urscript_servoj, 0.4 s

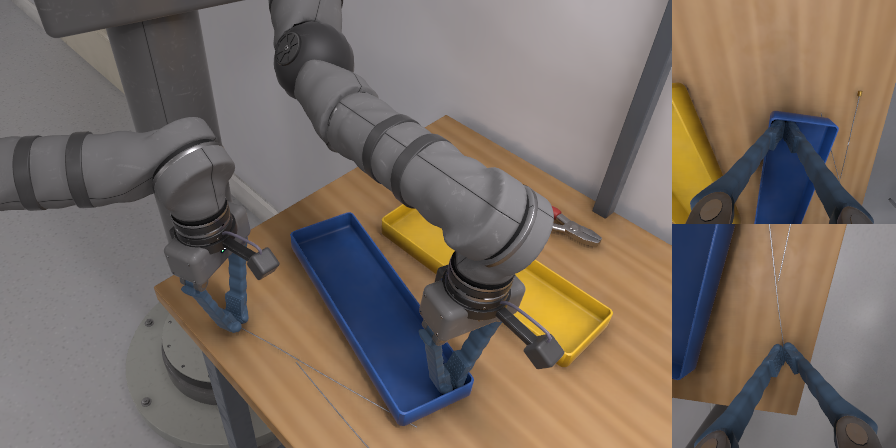R joints 68 23 -86 97 99 -102 68, 501 -35 16, 6 5 -100, 61 -79 0, 0. L joints 61 -18 40 45 2 -118 32, 691 172 23, 0 -9 -100, 6 -99 9, 0. Camera 1024 -98 691, -66 26 -71, 39 92 -2
servoj([1.1867, 0.4060, -1.4982, 1.6969, 1.7195, -1.7768, 1.1847]) # right
rq_move(255) # right
servoj([1.0641, -0.3220, 0.6907, 0.7929, 0.0372, -2.0668, 0.5601]) # left
rq_move(255) # left

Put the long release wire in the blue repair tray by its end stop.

servoj([1.1761, 0.5140, -1.5716, 1.9641, 1.6850, -1.7909, 1.4871]) # right
servoj([1.0735, -0.3162, 0.6924, 0.7829, 0.0377, -2.0677, 0.5621]) # left
